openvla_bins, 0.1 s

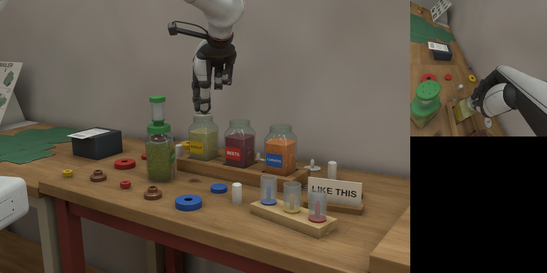R -5 -83 1241, -4 95 29, -11 -30 95, 0, tips 20 56 176, 34 75 178, 9 77 177, -14 58 88, -30 57 80. Base. Camera 393, -3 -97 -24

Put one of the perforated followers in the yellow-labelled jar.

128 130 128 128 128 128 0 128 128 128 128 128 128 128 128 128 128 128 128 128 128 128 128 128 128
